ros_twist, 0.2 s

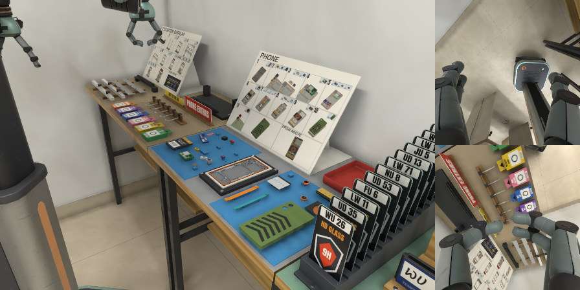R 626 -74 1062, 0 0 -100, -36 93 0, 12, tips 0 -15 130, 12 14 131, -12 14 131. L 469 334 1027, 0 0 -100, 0 -100 0, 126, tips 0 75 145, 12 -74 147, -12 -74 147. Base. Camera -541 -486 1283, 88 11 -46, 12 -99 0

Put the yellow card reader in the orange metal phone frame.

right_twist: {linear: {x: -0.004, y: -0.011, z: -0.006}, angular: {x: 0.00, y: 0.00, z: 0.00}}
right_gripper: {position: 0.012}
right_thumb: {thumb_x: 0.000, thumb_y: 0.000, thumb_z: 0.000}
right_index: {index_x: 0.000, index_y: 0.000, index_z: 0.000}
right_middle: {middle_x: 0.000, middle_y: 0.000, middle_z: 0.000}
left_twist: {linear: {x: -0.002, y: -0.002, z: 0.002}, angular: {x: 0.00, y: 0.00, z: 0.00}}
left_gripper: {position: 0.126}
left_thumb: {thumb_x: 0.000, thumb_y: 0.000, thumb_z: 0.000}
left_index: {index_x: 0.000, index_y: 0.000, index_z: 0.000}
left_middle: {middle_x: 0.000, middle_y: 0.000, middle_z: 0.000}
cmd_vel: {linear: {x: 0.000, y: 0.000}, angular: {z: 0.00}}
